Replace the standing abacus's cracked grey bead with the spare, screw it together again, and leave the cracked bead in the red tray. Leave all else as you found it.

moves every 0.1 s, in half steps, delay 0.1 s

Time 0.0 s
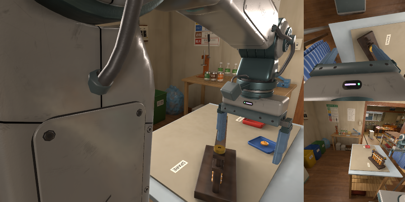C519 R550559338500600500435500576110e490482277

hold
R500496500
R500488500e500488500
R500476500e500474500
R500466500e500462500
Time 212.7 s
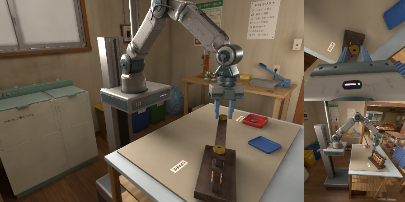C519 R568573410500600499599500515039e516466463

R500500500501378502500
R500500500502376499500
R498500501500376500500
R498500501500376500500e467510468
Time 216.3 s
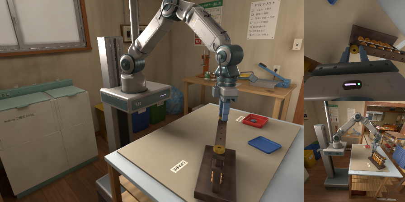C519 R567573410500600500483500401029e529467474

hold
hold
R500500500500536500500
R499500498500562500500e509504508
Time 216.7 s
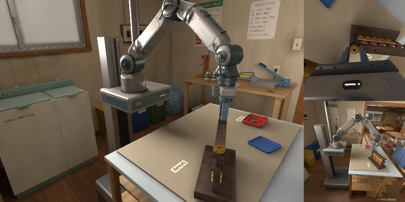C519 R568573410500600500472500404029e530468474

R497500499500550500500
hold
hold
hold
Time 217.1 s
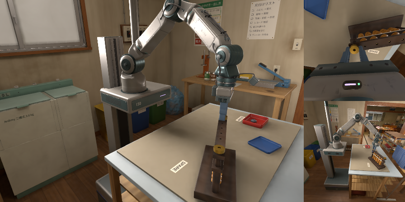C519 R567573410500600500451500413027e531468475

R499500498498520501500
R499500498498540501500
R499500498500534500500
hold
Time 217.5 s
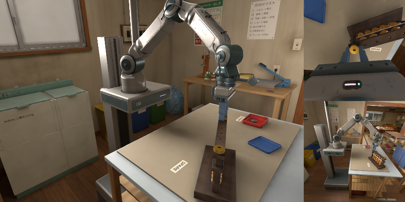C519 R567573410500600500438500422027e532468476

hold
R499500498500506500513
hold
hold
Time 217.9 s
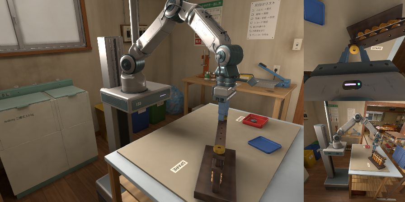C519 R567573410500600500436500423040e532469476

hold
R501498502
R500484500500500500500
R498466501500498500526
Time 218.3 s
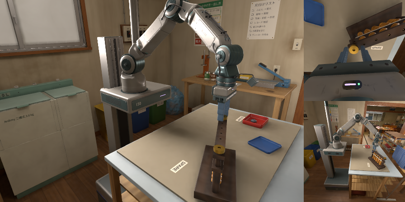C519 R567572410500600500435500424040e532468476

R494444506500488500500
R489428513500476500500
R482424520500470500500
R477430527500468500500
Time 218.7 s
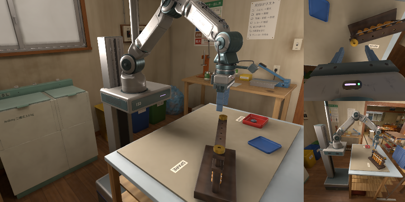C519 R565559412500600500447500415066e526461481

R474438531500468500500
R474446531500472500500
R477460525501482502500
R485474518501490502500
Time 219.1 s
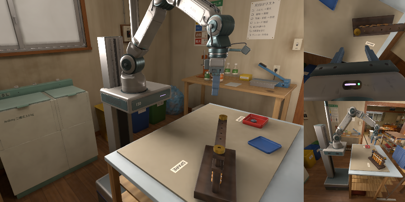C519 R560547418500600500464500407066e518453487

R493490508
hold
hold
hold
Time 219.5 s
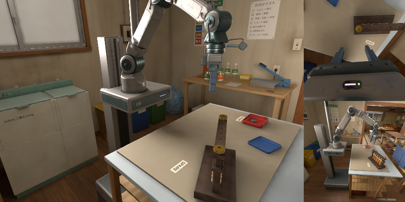C519 R559546419500600500466500406066e517452488

hold
hold
hold
hold
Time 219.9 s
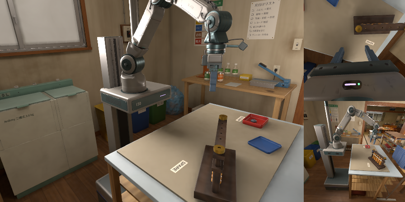C519 R559546419500600500466500406066e517452488

hold
hold
hold
hold
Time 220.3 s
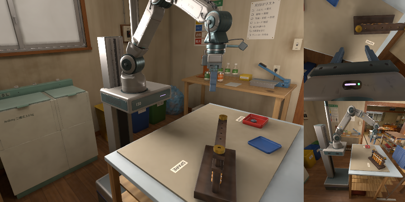C519 R559546419500600500466500406066e517452488

done
